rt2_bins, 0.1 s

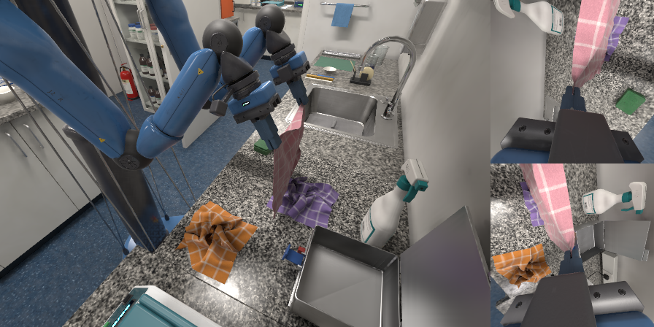R 519 -25 282, 53 -4 -84, 84 -7 54, 2. L 538 207 282, 53 -4 -84, -84 6 -53, 3. Base. Camera 614 -431 580, -28 70 -66, 93 38 1

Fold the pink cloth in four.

0 117 129 120 128 130 128 243 117 129 120 128 130 128 240 128 128 128
